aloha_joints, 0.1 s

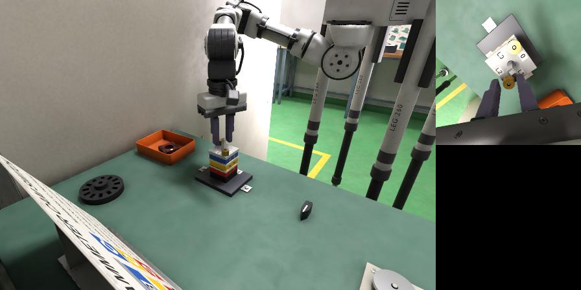R joints 57 109 -91 117 -73 80 150, 670 20 109, 0 0 -100, 100 -2 0, 27. Torso joints 633. Base. Camera 945 509 390, -41 -78 -47, -88 48 -1
[0.996, 1.907, -1.589, 2.042, -1.275, 1.404, 2.612, 0.24, 0.633, 0.000, 0.000, 0.000]

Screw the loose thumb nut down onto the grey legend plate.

[0.997, 1.906, -1.586, 2.041, -1.274, 1.407, 2.597, 0.24, 0.634, 0.000, 0.000, 0.000]
